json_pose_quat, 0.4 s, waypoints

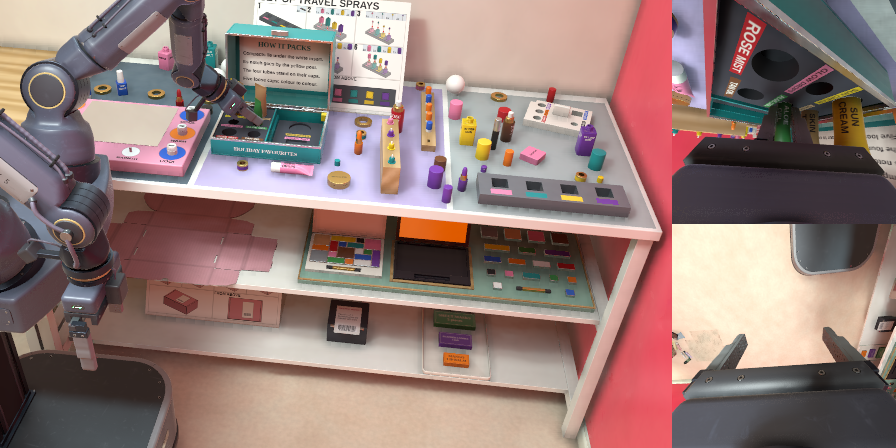R 310 -309 928, 0 0 -100, 0 100 0, 110. L 397 533 842, 62 34 -70, -49 87 -1, 20. Base. Camera 693 -1064 1749, -4 79 -61, 100 8 5
{"right": {"position": [0.310, -0.309, 0.928], "rotation": [0.001, 0.000, -1.000, 0.000], "gripper": 0.110}, "left": {"position": [0.397, 0.533, 0.842], "rotation": [0.373, -0.234, 0.893, 0.094], "gripper": 0.020}, "base": [0.000, 0.000, 0.000]}

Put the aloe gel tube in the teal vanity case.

{"left": {"position": [0.396, 0.534, 0.842], "gripper": 0.017}}
